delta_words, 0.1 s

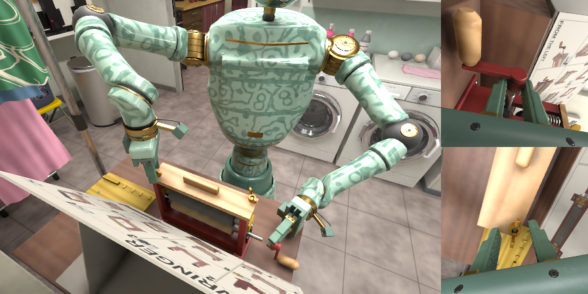R -163 413 399, 1 100 1, 13 1 -99, 40. L 137 541 284, -72 5 -69, -3 -100 -5, 22. Base. Camera 619, 1 64 77, 100 -1 0

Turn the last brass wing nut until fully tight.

R right 1 up 1 L right 0 tipaway 0 close 22 B500500500
